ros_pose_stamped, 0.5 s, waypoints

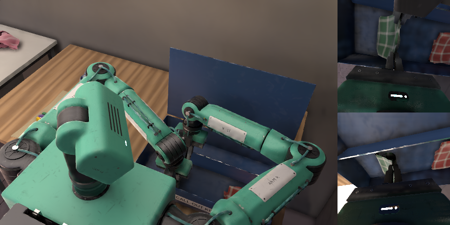R 474 -61 99, -23 0 -97, 1 -100 -1, 4. L 378 -63 100, 24 0 -97, 0 -100 0, 4. Base. Camera -234 -321 1041, 65 31 -69, 43 -90 1
right_pose: {position: {x: 0.4736, y: -0.0611, z: 0.0990}, orientation: {x: -0.993, y: -0.004, z: 0.116, w: 0.003}}
right_gripper: {position: 0.0044}
left_pose: {position: {x: 0.3784, y: -0.0630, z: 0.1001}, orientation: {x: 0.993, y: 0.002, z: 0.121, w: 0.001}}
left_gripper: {position: 0.0037}
base: {forward: 0.0000, left: 0.0000, turn_left: 0.000}

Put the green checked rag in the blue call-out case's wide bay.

right_pose: {position: {x: 0.4749, y: -0.1212, z: 0.0672}, orientation: {x: -0.993, y: -0.003, z: 0.116, w: 0.002}}
right_gripper: {position: 0.0058}
left_pose: {position: {x: 0.3784, y: -0.1236, z: 0.0692}, orientation: {x: 0.993, y: 0.002, z: 0.122, w: 0.003}}
left_gripper: {position: 0.0000}
base: {forward: 0.0001, left: 0.0002, turn_left: 0.000}
